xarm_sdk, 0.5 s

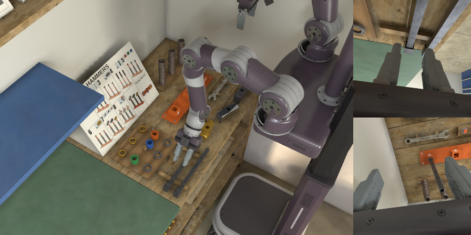R 378 -280 392, 0 0 -100, 0 100 0, 94. L 345 281 87, 1 58 -82, -100 1 -1, 34. Base. Camera -85 1027 1452, 32 -53 -79, -85 -53 1
right.set_servo_cartesian([378.4, -280.0, 392.3, 179.9, -0.1, -180.0])
right.set_gripper_position(850)
left.set_servo_cartesian([345.3, 281.5, 87.2, -179.5, 35.4, -90.0])
left.set_gripper_position(307)
base.move(0.0, 0.0, 0.0)

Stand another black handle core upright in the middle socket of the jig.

right.set_servo_cartesian([378.5, -279.8, 392.2, 180.0, -0.1, -180.0])
left.set_servo_cartesian([345.3, 279.7, 27.1, -179.4, 35.1, -90.4])
base.move(0.0, -0.1, 0.0)
